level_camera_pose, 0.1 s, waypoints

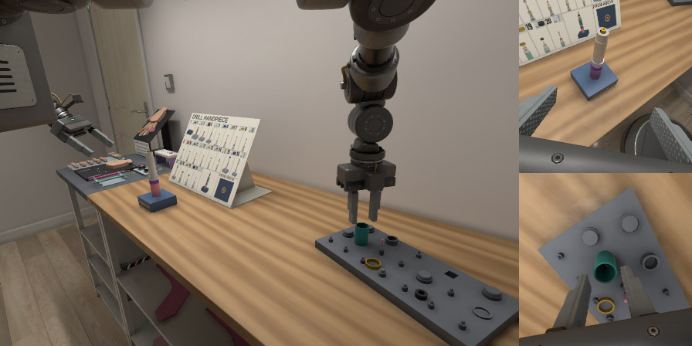R 215 302 584, 0 100 0, 99 0 16, 37. L -506 180 883, 74 68 -1, -2 0 -100, 110. Camera 390, -2 31 95, 100 5 0
R554575396500600500599500516037 L373545471574568499498500400110

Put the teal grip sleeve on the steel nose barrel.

R554579396500600500598500518037 L373545471573568499499500400110
